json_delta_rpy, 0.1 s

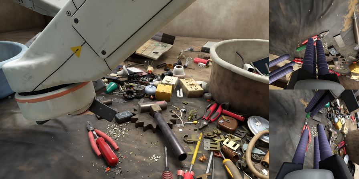R 533 -72 155, 73 35 -59, 53 25 81, 31. L 598 3 117, -16 -8 -98, 89 41 -18, 12. Camera 186 -320 388, 85 31 -42, 35 -94 2

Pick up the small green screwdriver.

{"right": {"position": {"x": 1.9, "y": 12.6, "z": -1.2}}}
